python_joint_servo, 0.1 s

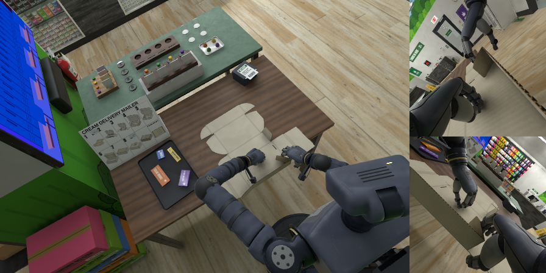R joints -8 25 -29 129 -3 -66 28, 407 -125 851, 17 4 -98, 96 22 17, 60, tips 15 9 124, 21 85 125, 4 84 125, -13 85 122, -27 85 109. L joints 88 17 -140 83 36 14 40, 501 -4 816, 12 -19 -98, -4 98 -19, 0, tips 12 -45 122, 21 -52 124, 4 -55 125, -12 -56 122, -28 -59 109. Torso joints 749. Base. Camera 67 301 2111, 50 -9 -86, -49 -85 -19
right.servo_j([-0.143, 0.444, -0.506, 2.248, -0.048, -1.144, 0.491])
right.gripper.move(0.060)
right.move_thumb(0.015, 0.009, 0.124)
right.move_index(0.021, 0.085, 0.125)
right.move_middle(0.004, 0.084, 0.125)
right.move_ring(-0.013, 0.085, 0.122)
right.move_little(-0.027, 0.085, 0.109)
left.servo_j([1.536, 0.292, -2.438, 1.451, 0.622, 0.246, 0.692])
left.gripper.move(0.000)
left.move_thumb(0.012, -0.045, 0.122)
left.move_index(0.021, -0.052, 0.124)
left.move_middle(0.004, -0.055, 0.125)
left.move_ring(-0.012, -0.056, 0.122)
left.move_little(-0.028, -0.059, 0.109)
torso.move(0.749)
base.move(0.000, 0.000, 0.000)

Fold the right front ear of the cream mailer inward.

right.servo_j([-0.140, 0.365, -0.553, 2.237, -0.166, -1.197, 0.539])
right.gripper.move(0.043)
right.move_thumb(0.015, 0.020, 0.124)
right.move_index(0.021, 0.073, 0.125)
right.move_middle(0.004, 0.073, 0.125)
right.move_ring(-0.013, 0.074, 0.122)
right.move_little(-0.027, 0.075, 0.109)
left.servo_j([1.505, 0.278, -2.444, 1.418, 0.618, 0.250, 0.688])
left.gripper.move(0.001)
left.move_thumb(0.015, -0.039, 0.124)
left.move_index(0.021, -0.055, 0.125)
left.move_middle(0.004, -0.056, 0.125)
left.move_ring(-0.012, -0.057, 0.122)
